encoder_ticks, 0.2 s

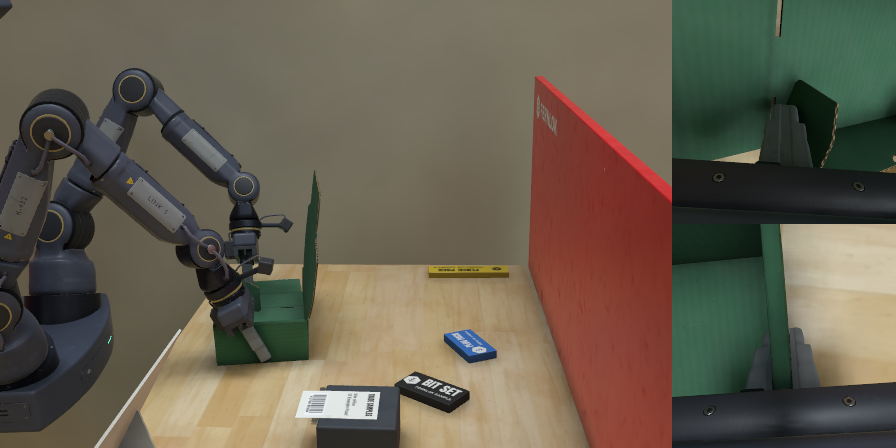R joints -26 33 -20 111 -35 18 34, 520 -152 21, 43 3 -90, 6 -100 0, 9. L joints -8 33 -6 102 15 44 -4, 470 93 36, 3 -46 -89, 6 -89 46, 0. Torso joints 394. Base. Camera 665 -1451 649, 0 96 -29, 100 -1 -4
1758,2427,1815,3308,1655,2248,2431,9,1952,2422,1984,3212,2218,2545,2006,0,394,0,0,2048

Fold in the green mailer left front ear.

1758,2432,1813,3308,1654,2241,2433,0,2101,2403,2034,3184,2294,2619,1859,0,394,0,0,2048
